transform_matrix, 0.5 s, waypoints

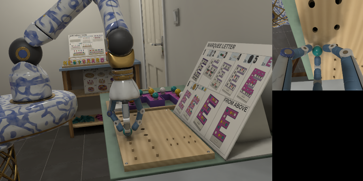R 240 -377 29, 1 0 -100, 50 -86 0, 30, tips 0 -23 146, 20 11 146, -19 11 147. Base. Camera -128 -1035 304, 51 83 -21, 84 -54 -7
matrix: 0.865 0.502 0.006 0.240 0.503 -0.865 0.000 -0.377 0.005 0.003 -1.000 0.029; gripper: 0.030; thumb: 0.000 -0.023 0.146; index: 0.020 0.011 0.146; middle: -0.019 0.011 0.147
base: 0.000 0.000 0.000

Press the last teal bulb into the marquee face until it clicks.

matrix: 0.864 0.503 0.007 0.239 0.503 -0.864 -0.001 -0.377 0.005 0.004 -1.000 0.026; gripper: 0.006; thumb: 0.000 -0.011 0.142; index: 0.005 0.003 0.140; middle: -0.003 0.002 0.139
